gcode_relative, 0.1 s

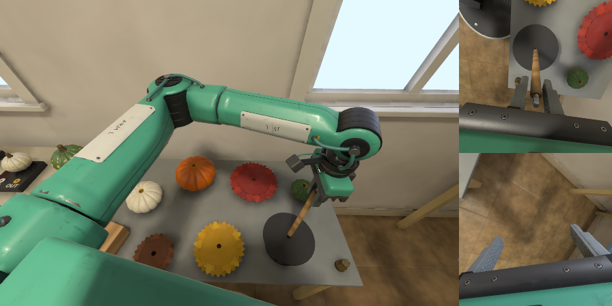R 434 -549 300, 29 -23 -93, 75 -54 37, 110. L 422 -132 376, 0 0 -100, 98 19 0, 24. Base. Camera 132 16 792, 67 17 -72, 24 -97 0

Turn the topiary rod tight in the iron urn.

T2 G91 G1 X-0.2 Y0.6 Z0.1 A0.1 B0.0 C11.0 S24.2
